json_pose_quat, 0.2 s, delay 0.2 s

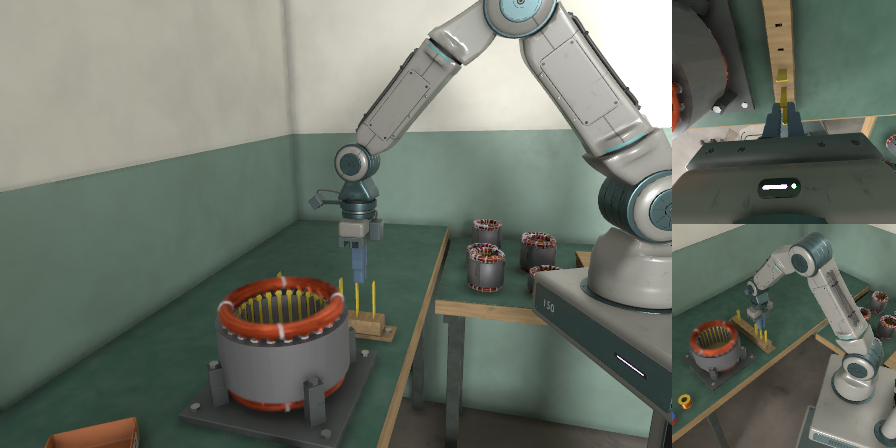R 508 -175 125, 1 0 -100, -43 -90 0, 9. Base. Camera 650 639 459, -12 -96 -27, -99 13 -4
{"arm": {"position": [0.508, -0.175, 0.125], "rotation": [0.001, -0.975, 0.223, -0.004], "gripper": 0.009}, "base": [0.000, 0.000, 0.000]}

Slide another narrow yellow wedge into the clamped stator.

{"arm": {"position": [0.514, -0.169, 0.208], "rotation": [0.001, -0.985, 0.174, -0.005], "gripper": 0.000}}
